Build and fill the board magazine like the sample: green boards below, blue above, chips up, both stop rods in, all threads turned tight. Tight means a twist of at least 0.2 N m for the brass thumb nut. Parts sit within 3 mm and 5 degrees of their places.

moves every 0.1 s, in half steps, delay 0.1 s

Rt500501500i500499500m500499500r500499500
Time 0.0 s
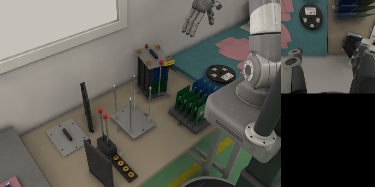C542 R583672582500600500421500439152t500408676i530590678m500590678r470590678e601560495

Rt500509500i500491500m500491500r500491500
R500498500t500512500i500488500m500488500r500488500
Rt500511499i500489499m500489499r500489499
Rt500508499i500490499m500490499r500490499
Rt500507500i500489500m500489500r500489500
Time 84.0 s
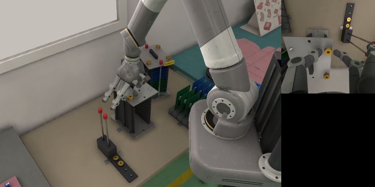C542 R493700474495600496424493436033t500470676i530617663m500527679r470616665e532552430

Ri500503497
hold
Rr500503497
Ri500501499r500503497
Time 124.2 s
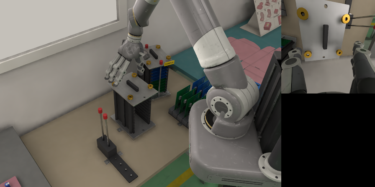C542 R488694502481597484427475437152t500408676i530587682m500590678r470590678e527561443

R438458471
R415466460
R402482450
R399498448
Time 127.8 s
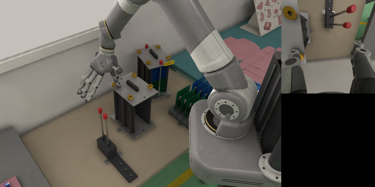C542 R460697477482597484426476437152t500402674i530587682m500590678r470590678e517562432

R451498520t500505502
R461500547t500504501
R492502558t500501500e489522523
R521500552
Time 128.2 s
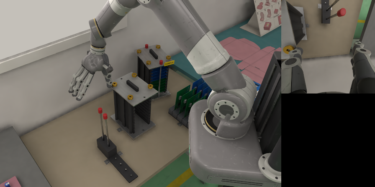C542 R451697482482597484426476437152t500411677i530587682m500590678r470590678e512566433

R542498531t500495498
R554498511t500493498
R552500482t500492497
R537500457t500495498
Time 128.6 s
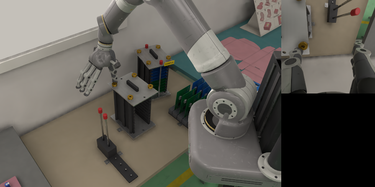C542 R459697488481597484428476436152t500407676i530587682m500590678r470590678e514566437

R505500447
R479500453
R461500472t500502501
R448498493t500505502
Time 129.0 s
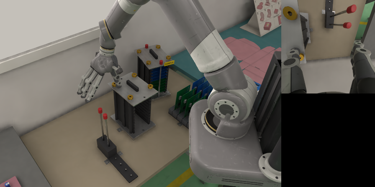C542 R460697477482597484426476437152t500402673i530587682m500590678r470590678e517562432

R452498523t500506503
R465500549
R495502557t500501501
R521500552e501510522
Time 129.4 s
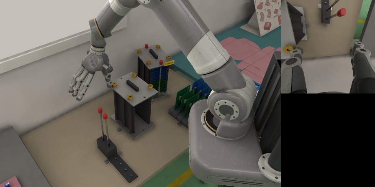C542 R451697482482597484426476437152t500411677i530587682m500590678r470590678e512566433

R543498534t500496498
R554500511t500493497
R552500482t500492496
R538500455t500494497
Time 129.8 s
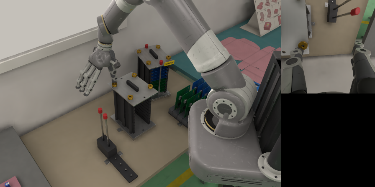C542 R459697488481597484428476435152t500408676i530587682m500590678r470590678e514566437

R505500447
R481500454
R461500472t500502501
R450498494t500503502
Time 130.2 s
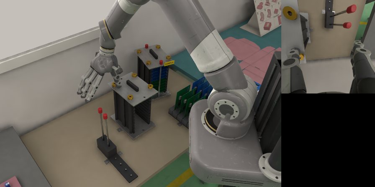C542 R460697477482597484426476437152t500402673i530587682m500590678r470590678e517562432

R451498520t500505503
R463500548
R492502560t500501501
R520500553
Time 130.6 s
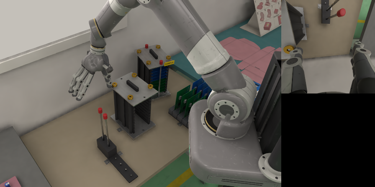C542 R451697482482597484426476438152t500410677i530587682m500590678r470590678e512566433

R544498532t500496498e513496514
R554500511t500494497e521484500
R554502483t500492496e522478490
R545500459t500494496
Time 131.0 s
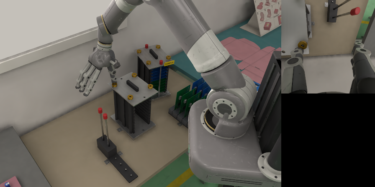C542 R459697488481597484428476435152t500408677i530587682m500590678r470590678e514566437

R528498468
R518500489t500500499
R511500504t500501501
R505500503
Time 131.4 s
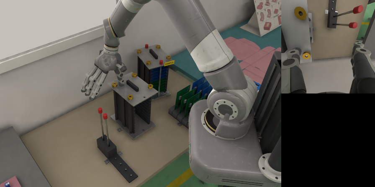C542 R465697482481597484427476436152t500405674i530587682m500590678r470590678e518562434

hold
Rt500502501
R499498502
R502488501
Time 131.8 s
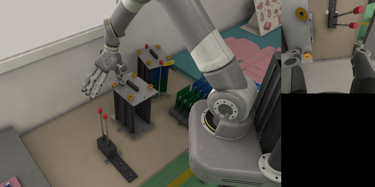C542 R465697482482597484427476436152t500407676i530587682m500590678r470590678e518562434

R501476498
R501470491
R503466479
R505468452
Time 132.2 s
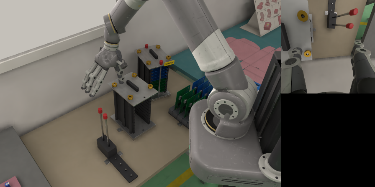C542 R465691481481597484427476436152t500407676i530587682m500590678r470590678e520559432

R509476424
R511496414
R511516418
R506530446
